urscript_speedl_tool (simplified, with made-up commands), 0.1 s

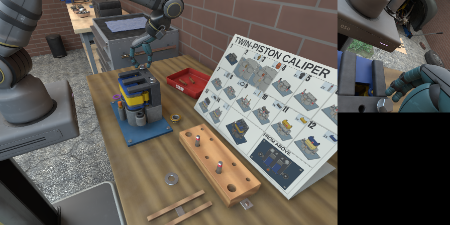R -101 276 632, 1 100 0, -96 1 27, 30, tips 12 18 104, 20 60 106, 5 61 105. Base. Camera 457, -2 62 79, 100 3 0

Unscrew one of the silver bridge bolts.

speedl(in_tool([0.000, 0.000, 0.000, -0.03, -0.05, 2.21]), a=5)
rq_move(162)
set_thumb([0.000, 0.000, 0.000])
set_index([0.000, 0.000, 0.000])
set_middle([0.000, 0.000, 0.000])
set_base([0.000, 0.000, 0.00])
